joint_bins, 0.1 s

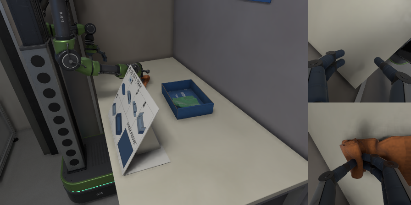R joints -15 -13 83 95 -42 73, 436 15 35, 32 53 -78, -41 -67 -62, 10, tips 0 -15 144, 12 13 146, -12 12 146. L joints 8 -48 133 16 -100 21, 189 204 113, 37 4 -93, -78 -52 -34, 66, tips 0 42 146, 12 -41 146, -12 -41 147. Torso joints 748. Base. Camera 156 -1223 625, 24 81 -53, 95 -30 -4

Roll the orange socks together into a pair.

124 129 134 100 130 156 83 128 127 128 128 128 128 128 129 128 128 128 128 128 128 128 135 128 128 128 128 128 128 128 128 128 128 128 128 128
